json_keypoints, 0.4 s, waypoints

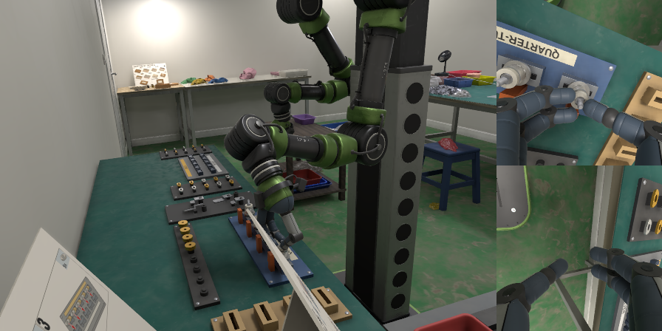R 224 -198 45, 47 7 -88, 87 12 48, 26, tips 0 -22 145, 12 21 147, -12 21 147. L 441 391 48, -8 6 -100, -22 97 8, 6, tips 0 13 130, 12 -12 131, -12 -9 131. Base. Camera 706 1006 450, -30 -90 -31, -94 33 -6
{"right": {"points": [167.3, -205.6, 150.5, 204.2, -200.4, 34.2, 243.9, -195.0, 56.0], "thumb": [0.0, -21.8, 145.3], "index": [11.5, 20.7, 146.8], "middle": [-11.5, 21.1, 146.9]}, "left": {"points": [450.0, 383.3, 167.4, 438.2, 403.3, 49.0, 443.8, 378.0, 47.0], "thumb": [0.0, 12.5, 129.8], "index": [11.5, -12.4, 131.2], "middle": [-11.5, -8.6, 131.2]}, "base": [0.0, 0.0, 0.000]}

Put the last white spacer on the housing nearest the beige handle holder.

{"right": {"points": [167.3, -205.4, 150.6, 204.2, -200.3, 34.3, 243.9, -194.8, 56.0], "index": [11.5, 20.4, 146.7], "middle": [-11.5, 20.8, 146.9]}, "left": {"points": [450.4, 383.4, 164.0, 439.1, 402.0, 45.5, 444.1, 379.6, 43.7], "thumb": [0.0, 11.5, 129.6], "index": [11.5, -10.9, 130.7], "middle": [-11.5, -7.8, 130.4]}}
